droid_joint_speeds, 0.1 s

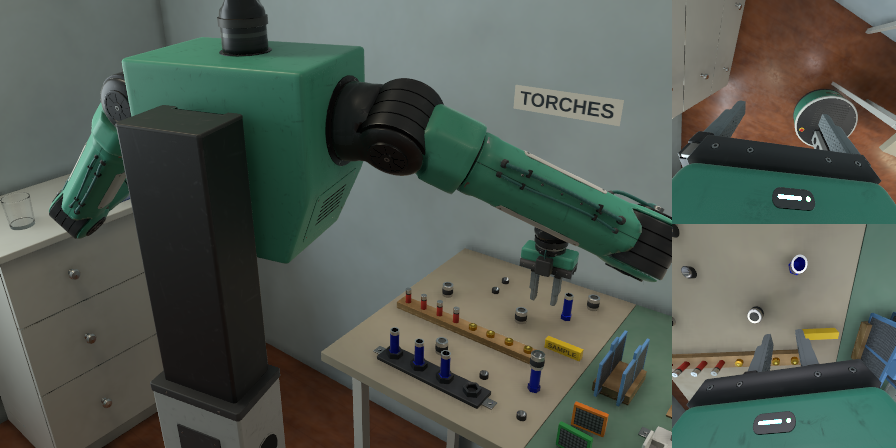R joints 30 61 -55 96 62 -73 38, 500 -426 879, 0 1 -100, -12 -99 -1, 34. L joints 2 44 5 110 47 -110 10, 453 478 993, 0 0 -100, 0 -100 0, 110. Torso joints 818. Base. Camera -763 -580 1661, 79 42 -44, 45 -89 -4

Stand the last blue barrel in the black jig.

[0.34, -0.31, 0.04, -0.80, 0.14, -0.10, -0.71, 0.69, 0.00, 0.00, 0.00, 0.00, 0.00, 0.00, 0.00, 0.00, 0.000, 0.000, 0.000, 0.00]
